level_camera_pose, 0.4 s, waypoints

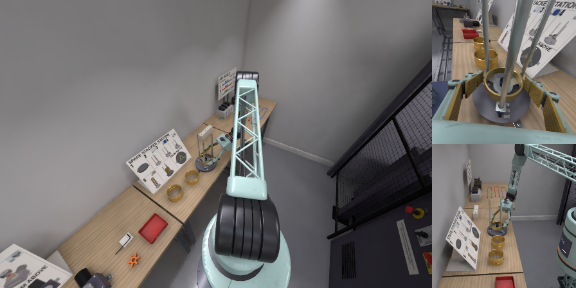R -81 915 775, -76 50 -41, -47 0 88, 122. Camera 987, 0 70 72, 100 0 0
R480729444424550459453500588122

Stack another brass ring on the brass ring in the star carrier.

R500721449423550461455500589122
